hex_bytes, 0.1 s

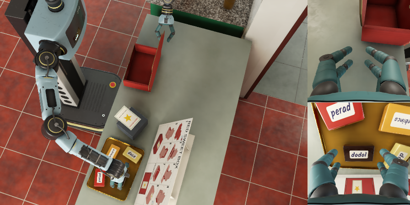R -164 1633 231, 0 100 1, 29 -1 96, 96, tips 19 -56 131, 19 56 131, -19 56 131, -19 -56 131. L 57 1630 989, -9 68 -72, -99 0 12, 30, tips 18 23 131, 19 -23 131, -19 -23 131, -19 23 131. Base. Camera 1685, 0 94 35, 100 0 0

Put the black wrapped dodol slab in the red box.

8007FB85A80080080023B800800800800800800800800800800800800800800800800800800BAA800800800800800800800800800800800800800800800
